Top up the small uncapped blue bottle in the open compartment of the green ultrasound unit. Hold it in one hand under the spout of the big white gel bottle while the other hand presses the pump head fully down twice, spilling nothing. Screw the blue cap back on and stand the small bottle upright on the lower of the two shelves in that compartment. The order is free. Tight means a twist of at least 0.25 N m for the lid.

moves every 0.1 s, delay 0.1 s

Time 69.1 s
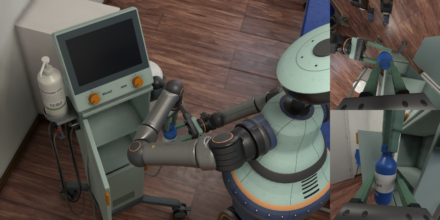C553 R517887508408503461461499592054e624837523 L522872509500600500423500436028e493816444

L500500500500553500500
L500500499501553500500
L500500499501554500500
L500500499501553501500
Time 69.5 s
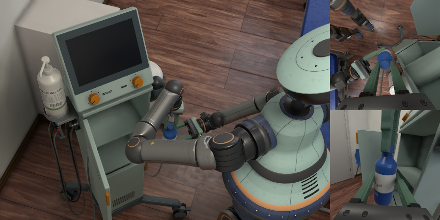C553 R517888508408503461461499592054e624837523 L522872509500600500401500511028e492812445

L500500500500553501500e496490502
L499500500500553501500
L499500499501553500500
L499500499501553500500
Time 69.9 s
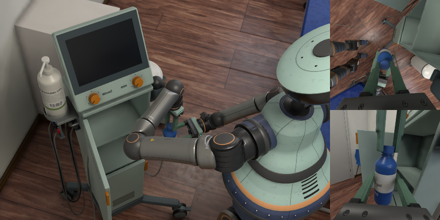C553 R517888508408503461461500592054e624837523 L522872509500600500438500578028e490808446

L499500500501554501500
L499500500500553501500
L499500500500553501500
L499500500501553501500e498491502
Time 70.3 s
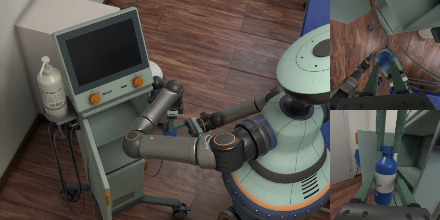C553 R517887509408503461461500592054e624837523 L522873509500600500522500598028e489805446

L499500500501552501500
L499500500501542501500
L499500500500530501500
L499500500500517501500
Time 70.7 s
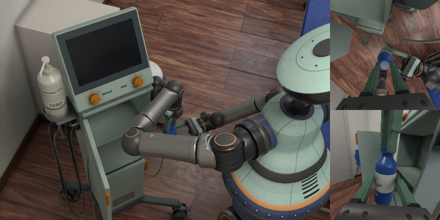C553 R517887509408503461461500592054e624837523 L522873509500600500575500566028e489803446

hold
hold
hold
L500500501500505501500
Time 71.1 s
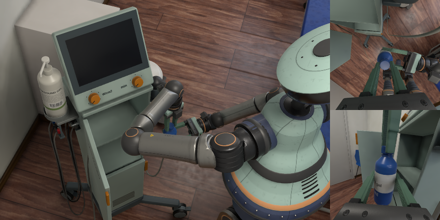C553 R517887509408502461461500592054e624837523 L522873509500600500578500562028e489803446

L500500501500510501500
L499500501500512501500
L499500501500512500500
L499500500500513500500
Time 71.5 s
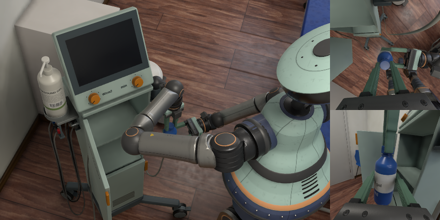C553 R517887509408502462462501592054e624837522 L522873509500600500587500550028e489802447

L500500500500513501500
L500500501501513501500
L500500501500512501500
L499500500500512501500
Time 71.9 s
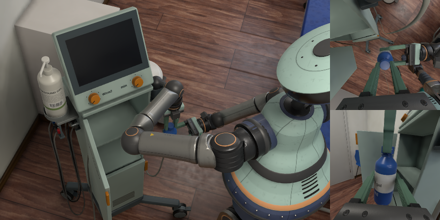C553 R517887509408502462462500592054e624837523 L522873509500600500595500532028e489802447

L499500501500513500500
L500499501500514500500
R500500500500500500500 L500500500500499500500
hold
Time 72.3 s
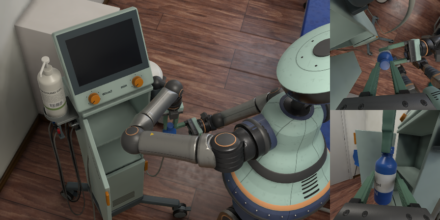C553 R517888509407502464464500593053e625838522 L521873509500600499598500522028e489802447

hold
R500499500
hold
L501499500500500500516
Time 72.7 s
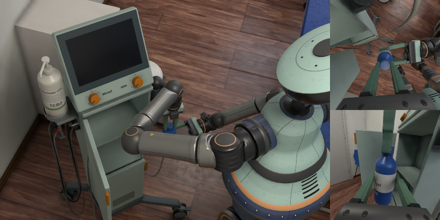C553 R517888509407503463463500593053e625837522 L521873509500600499597500524028e489802447

hold
L500500500
hold
hold
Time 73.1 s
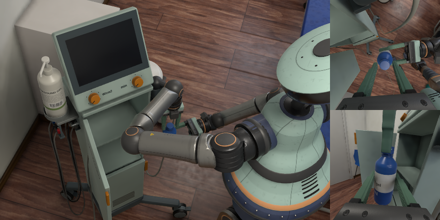C553 R517888509407503463463500593053e625837523 L521873509500600500597500524044e489802447

L500500500502500501500
L500500500505500502500
L500500500509500502500
L499501501514500503500
